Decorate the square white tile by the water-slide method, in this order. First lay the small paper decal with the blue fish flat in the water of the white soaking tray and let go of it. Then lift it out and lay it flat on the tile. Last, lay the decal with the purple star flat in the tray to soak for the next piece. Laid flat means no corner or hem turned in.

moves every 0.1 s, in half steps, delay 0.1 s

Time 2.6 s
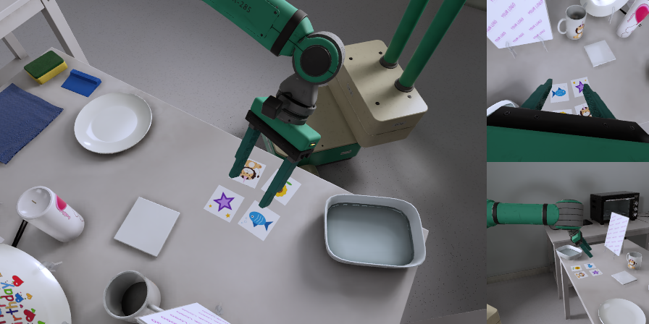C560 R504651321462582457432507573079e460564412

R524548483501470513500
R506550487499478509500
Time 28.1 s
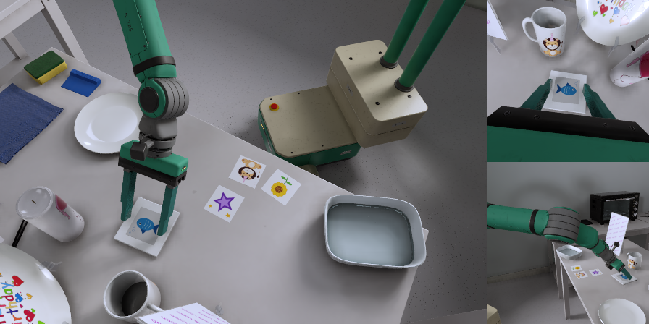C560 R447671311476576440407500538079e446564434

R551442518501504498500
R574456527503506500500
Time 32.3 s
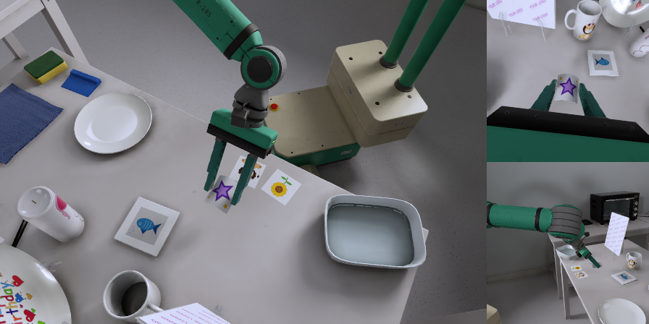C560 R488665325470579447413500549056e450566426

hold
R503498500500498500503
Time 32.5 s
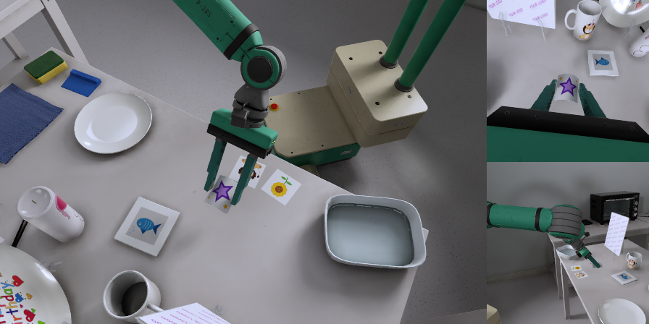C560 R488665325470579447413500549056e450566426

R512484496
R525468496500498500497
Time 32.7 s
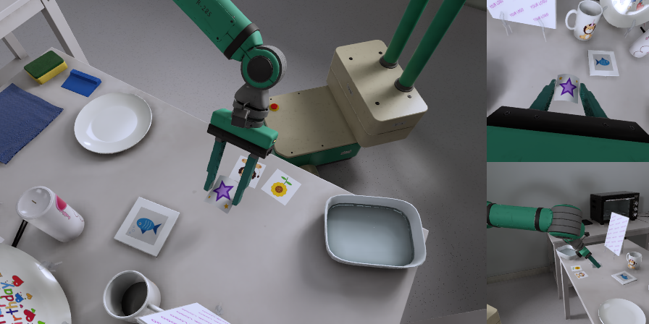C560 R489664325470579446413500549059e450565426

R546460490500494500500
R564462486500488500500
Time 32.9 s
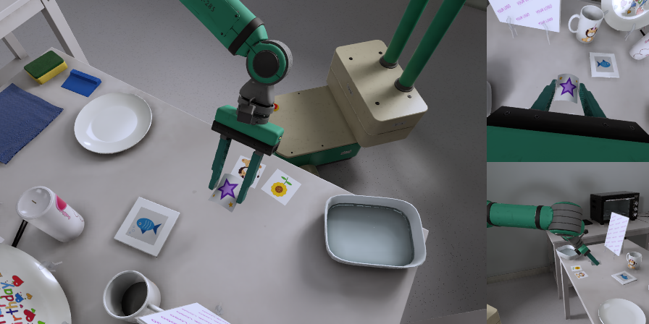C560 R494660324471579446412500547056e451563424

R576472482500482500500
R583486482500480500500
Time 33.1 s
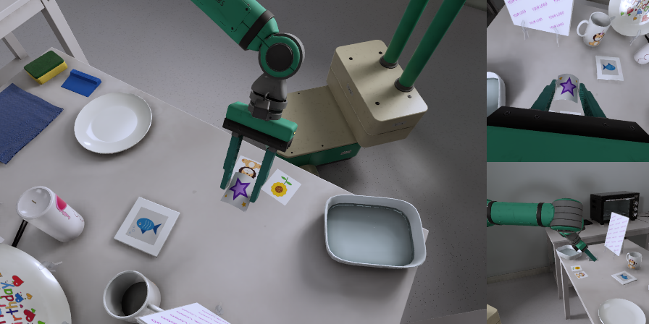C560 R502656322475579444409500541056e453561421

R584496481500480500500e527496461
R584500481500478500503e527496461
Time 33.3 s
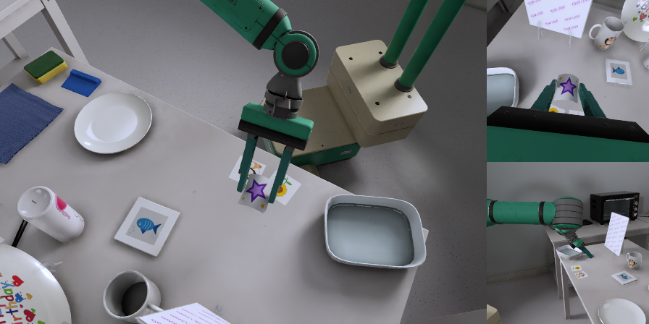C560 R511656320479579442406500534056e457561416

R586500482500476500500e527498465
R586500482498474499500e528500466
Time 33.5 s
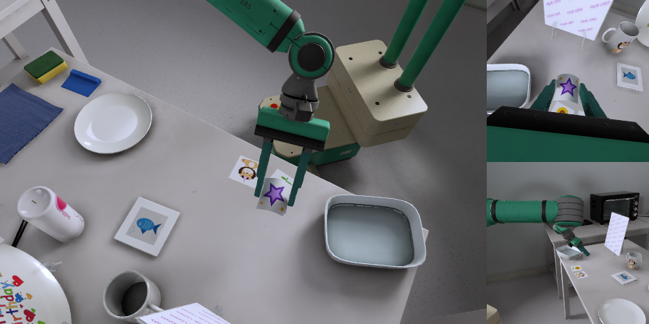C560 R518656318483579441404500528059e458560414

R586498482498474499497e528500466
R584498481500474500500
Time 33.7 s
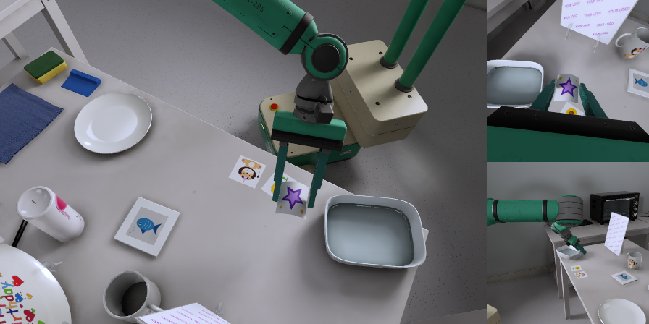C560 R529656316490578439401500516059e463560408

R589500481500474500500
R589500481498476499500
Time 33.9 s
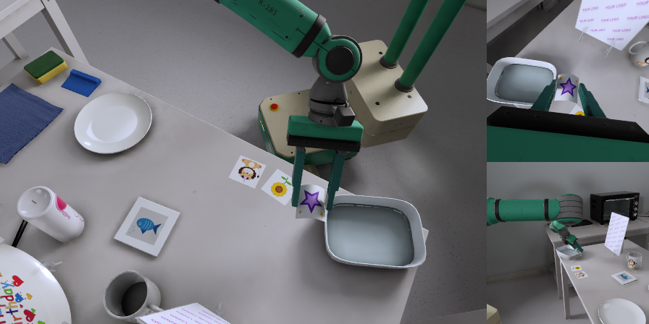C560 R536656314494579438400499509056e465560406

R587500483498478499500
R583500482500480500500
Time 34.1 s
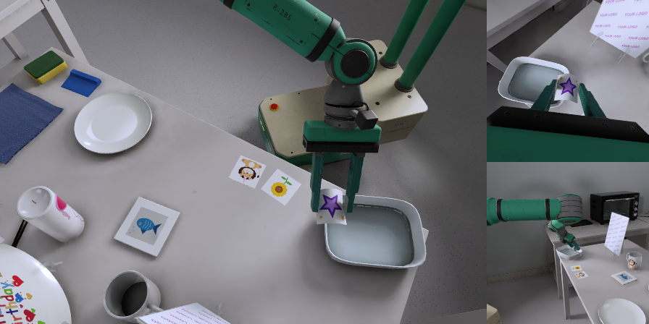C560 R546656312499578438400500500056e469561402

R583506482500482500500
R577510483498486499503
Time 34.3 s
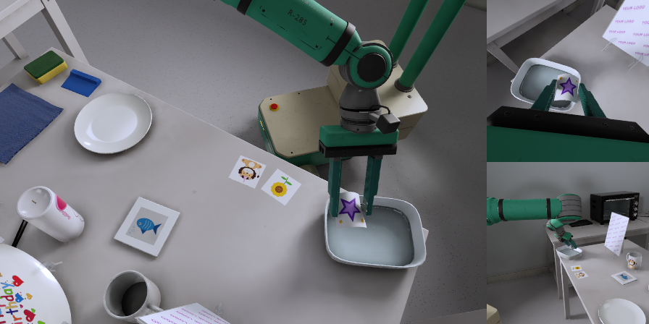C560 R557656310505578438400499492056e476562396

R565514487498490499500
R547516492500494500497
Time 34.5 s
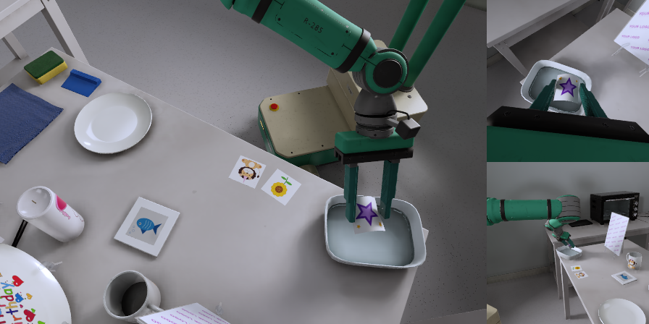C560 R563657309507578438401500488059e478563394

R525512496
R508504499
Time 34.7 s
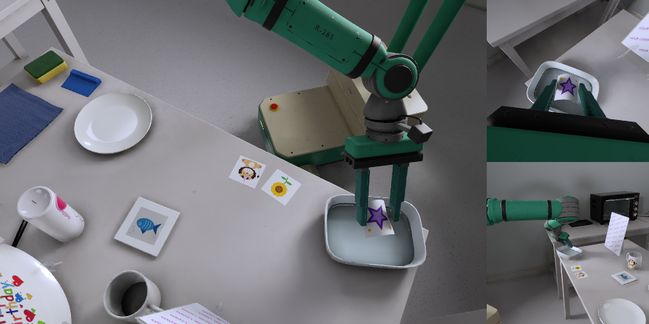C560 R568659308508578438401499487056e482565392

hold
hold
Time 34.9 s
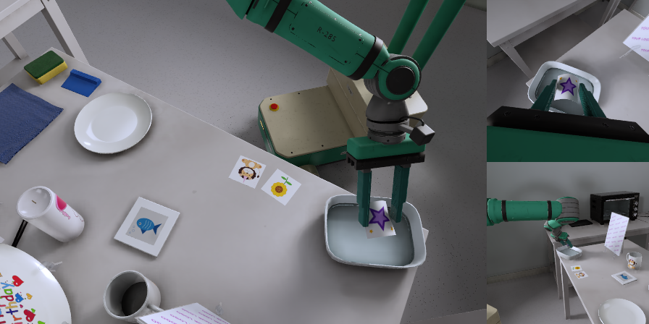C560 R568659308508578438401499487056e483565391

hold
R500500500500500500503
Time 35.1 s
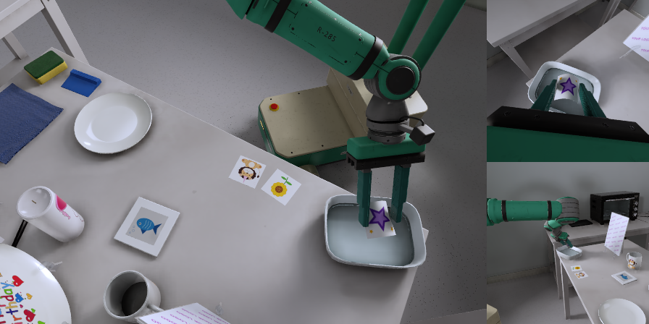C560 R568659308508578438401499487056e483565391

hold
hold
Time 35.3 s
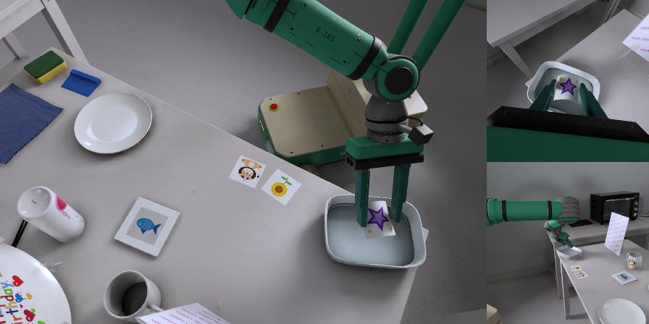C560 R568659308508578438401499487059e483565391

R502498501500500500497
R497500500
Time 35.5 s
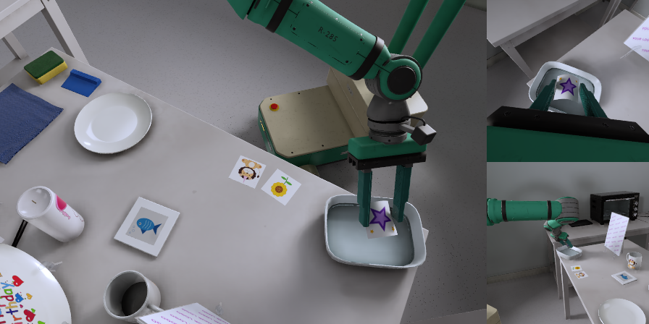C560 R569659308508578438401499486056e483565391

R496500499
hold
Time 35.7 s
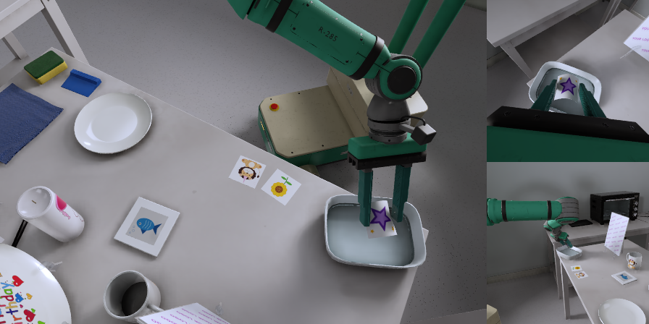C560 R568659308508578438401499487056e483565391

hold
R500514497
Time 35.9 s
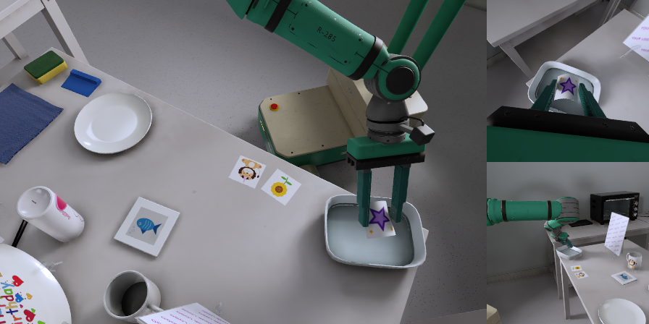C560 R568659308508578438401499487056e483565391

R499532494500500500503
R502546494e511528495
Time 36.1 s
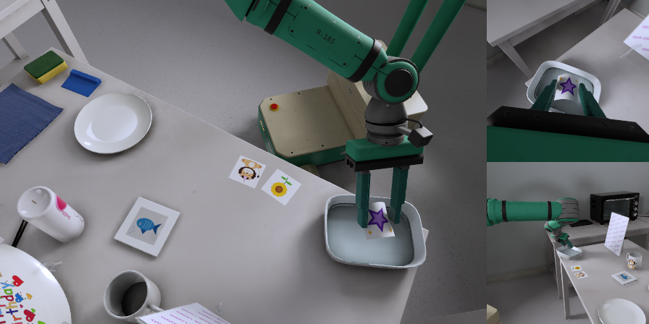C560 R568662307508578438401499487056e483566391

R502550494
R501548496500500500497
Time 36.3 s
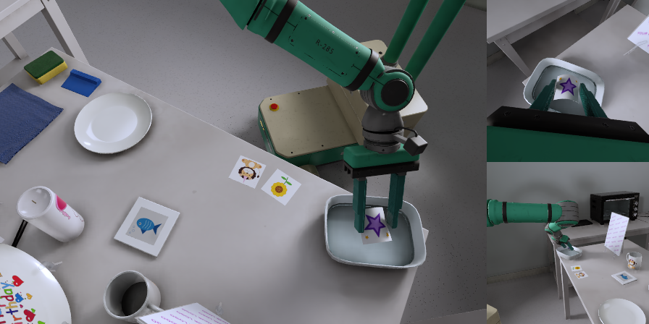C560 R568667306508578438401499487059e484569391

R501538496
R501532498
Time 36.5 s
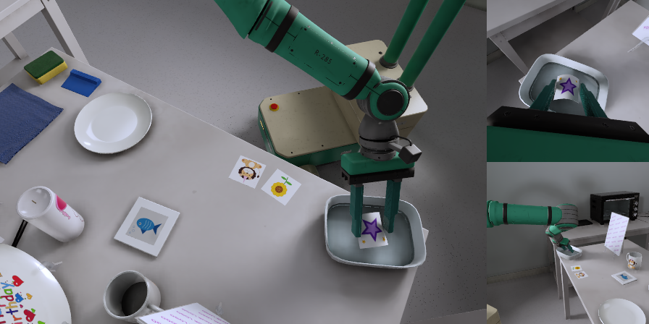C560 R568673306508578438401500487056e486574390

R498524499
R500516500
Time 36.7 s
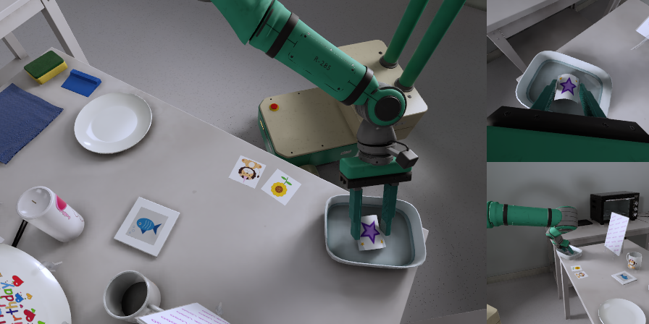C560 R568675306508578438401499487056e486575390

hold
R500500500
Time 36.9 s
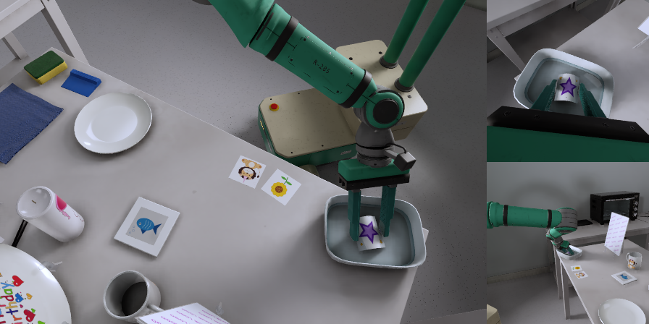C560 R568676306508578438401499487056e486577391

R498498499500500500503
R500498500500500500523
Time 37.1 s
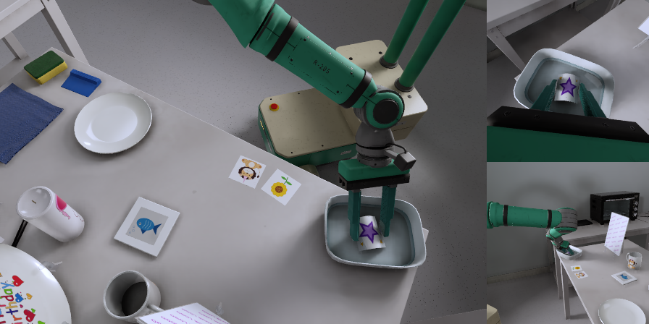C560 R568676306508578438401499487059e486577391

hold
hold
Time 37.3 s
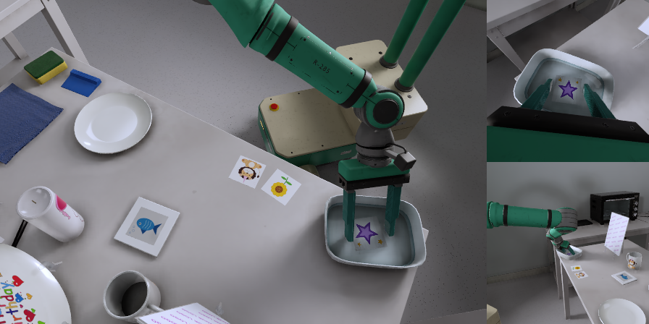C560 R568676306508578438401499487079e486577391

R500484500
R498464499
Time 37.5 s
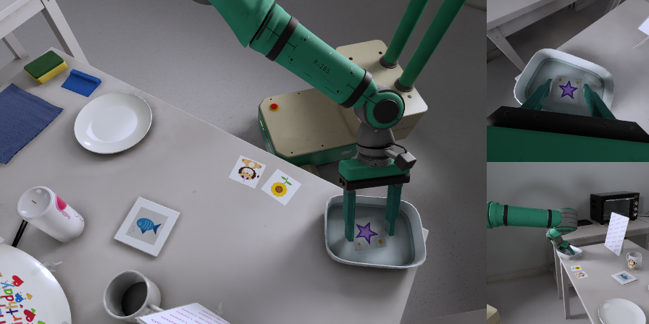C560 R568676306508578438401499487079e486577391

R497440508
R497424522
